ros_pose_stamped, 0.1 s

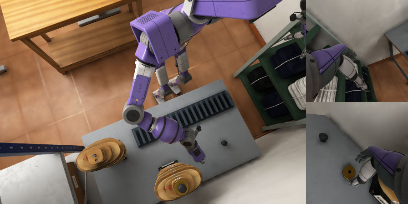R 535 -236 56, 0 0 -100, 100 7 0, 68, tips 15 5 124, 24 88 126, 7 88 125, -10 40 66. L 366 428 323, 0 0 -100, -100 0 0, 96, tips 15 12 123, 21 -106 124, 4 -106 125, -13 -107 122. Base. Camera 383 -423 1187, -20 13 -97, 55 83 0
right_pose: {position: {x: 0.5346, y: -0.2359, z: 0.0565}, orientation: {x: -0.681, y: -0.733, z: 0.001, w: 0.001}}
right_gripper: {position: 0.0680}
right_thumb: {thumb_x: 0.0146, thumb_y: 0.0050, thumb_z: 0.1245}
right_index: {index_x: 0.0237, index_y: 0.0880, index_z: 0.1259}
right_middle: {middle_x: 0.0065, middle_y: 0.0880, middle_z: 0.1255}
right_ring: {ring_x: -0.0101, ring_y: 0.0404, ring_z: 0.0662}
left_pose: {position: {x: 0.3659, y: 0.4279, z: 0.3231}, orientation: {x: -0.707, y: 0.707, z: 0.000, w: 0.000}}
left_gripper: {position: 0.0960}
left_thumb: {thumb_x: 0.0150, thumb_y: 0.0120, thumb_z: 0.1231}
left_index: {index_x: 0.0211, index_y: -0.1057, index_z: 0.1242}
left_middle: {middle_x: 0.0040, middle_y: -0.1062, middle_z: 0.1253}
left_ring: {ring_x: -0.0125, ring_y: -0.1069, ring_z: 0.1215}
base: {forward: 0.0000, left: 0.0000, turn_left: 0.000}

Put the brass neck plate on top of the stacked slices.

right_pose: {position: {x: 0.5344, y: -0.2350, z: 0.0548}, orientation: {x: -0.681, y: -0.732, z: 0.000, w: 0.000}}
right_thumb: {thumb_x: 0.0147, thumb_y: 0.0051, thumb_z: 0.1245}
right_index: {index_x: 0.0236, index_y: 0.0882, index_z: 0.1259}
right_middle: {middle_x: 0.0065, middle_y: 0.0881, middle_z: 0.1255}
right_ring: {ring_x: -0.0101, ring_y: 0.0404, ring_z: 0.0655}
left_pose: {position: {x: 0.3655, y: 0.4279, z: 0.3228}, orientation: {x: -0.707, y: 0.707, z: 0.000, w: 0.000}}
base: {forward: -0.0002, left: 0.0000, turn_left: 0.000}
